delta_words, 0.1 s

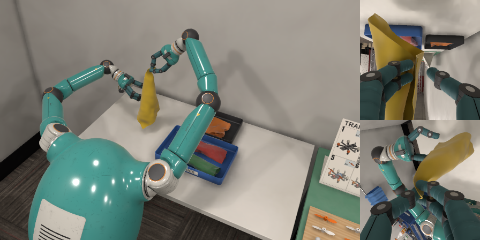R -80 809 1332, -65 75 15, 59 62 -52, 0, tips 0 -4 145, 12 2 147, -12 0 146. L -130 1001 1397, 82 39 -43, 46 -1 89, 20, tips 0 19 145, 12 -18 147, -12 -18 147. Base. Camera 1163, 3 64 77, 100 -5 0

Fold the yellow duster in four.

R right 0 tipaway 0t500525484i500478487m500481489 L right 6 tipaway 0t500500500i500500500m500500500 B500500500
